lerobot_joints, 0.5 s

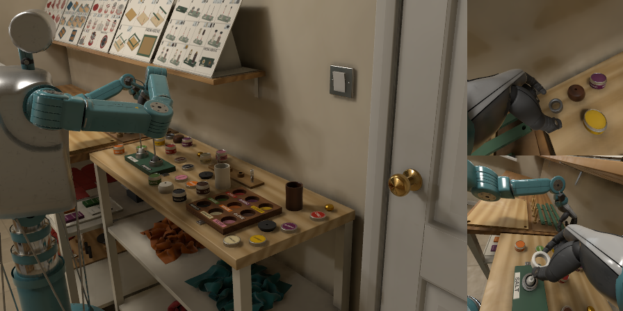R joints 83 10 -65 85 84 -69 16, 465 108 177, -34 19 -92, 49 87 0, 22, tips 15 21 124, 15 73 125, 6 45 65. L joints 56 36 -19 68 59 -70 10, 655 326 84, -1 -39 -92, -100 0 1, 42, tips 15 -7 124, 15 -86 125, 6 -43 74. Torso joints 265. Base. Camera -211 -1596 656, 51 79 -34, 83 -55 -4
{"right_j1.pos": 82.6, "right_j2.pos": 9.6, "right_j3.pos": -65.4, "right_j4.pos": 85.3, "right_j5.pos": 84.5, "right_j6.pos": -68.8, "right_j7.pos": 16.1, "right_grip.pos": 23, "right_thumb_x.pos": 15.2, "right_thumb_y.pos": 21.3, "right_thumb_z.pos": 124.4, "right_index_x.pos": 14.9, "right_index_y.pos": 72.5, "right_index_z.pos": 125.3, "right_middle_x.pos": 6.3, "right_middle_y.pos": 44.8, "right_middle_z.pos": 64.6, "left_j1.pos": 56.2, "left_j2.pos": 35.6, "left_j3.pos": -19.4, "left_j4.pos": 68.3, "left_j5.pos": 58.7, "left_j6.pos": -69.7, "left_j7.pos": 9.7, "left_grip.pos": 44, "left_thumb_x.pos": 14.7, "left_thumb_y.pos": -7.2, "left_thumb_z.pos": 124.4, "left_index_x.pos": 15.3, "left_index_y.pos": -86.0, "left_index_z.pos": 125.4, "left_middle_x.pos": 6.3, "left_middle_y.pos": -43.1, "left_middle_z.pos": 74.4, "t1.pos": 265.0, "forward.pos": 0.0, "left.pos": 0.0, "turn_left.pos": 0.0}

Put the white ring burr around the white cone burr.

{"right_j1.pos": 77.5, "right_j2.pos": 10.7, "right_j3.pos": -69.3, "right_j4.pos": 84.6, "right_j5.pos": 82.0, "right_j6.pos": -63.3, "right_j7.pos": 12.9, "right_grip.pos": 7, "right_thumb_x.pos": 16.0, "right_thumb_y.pos": 27.4, "right_thumb_z.pos": 122.8, "right_index_x.pos": 15.6, "right_index_y.pos": 65.7, "right_index_z.pos": 124.3, "right_middle_x.pos": 6.3, "right_middle_y.pos": 44.8, "right_middle_z.pos": 64.5, "left_j1.pos": 56.2, "left_j2.pos": 35.6, "left_j3.pos": -19.4, "left_j4.pos": 68.2, "left_j5.pos": 58.6, "left_j6.pos": -69.6, "left_j7.pos": 9.6, "left_grip.pos": 44, "left_thumb_x.pos": 14.6, "left_thumb_y.pos": -7.3, "left_thumb_z.pos": 124.4, "left_index_x.pos": 14.8, "left_index_y.pos": -86.2, "left_index_z.pos": 125.4, "left_middle_x.pos": 6.3, "left_middle_y.pos": -43.1, "left_middle_z.pos": 74.5, "t1.pos": 265.7, "forward.pos": 0.0, "left.pos": 0.0, "turn_left.pos": 0.0}
